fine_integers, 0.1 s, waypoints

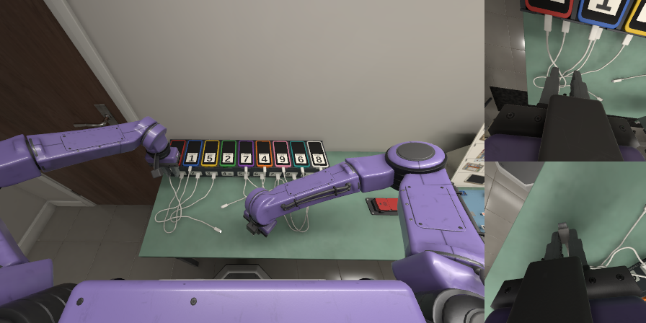R 298 -54 878, 0 0 -100, 67 74 0, 15. L 481 263 952, -1 0 -100, -1 -100 0, 22. Base. Head 0 55. Camera 122 0 1538, 57 0 -82, 0 -100 0
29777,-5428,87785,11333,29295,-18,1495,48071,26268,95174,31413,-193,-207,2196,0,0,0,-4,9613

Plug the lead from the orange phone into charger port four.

32633,-3823,91410,16179,26917,-3,0,48072,26292,95171,31447,-186,-160,2196,-2,3,3,38,9600
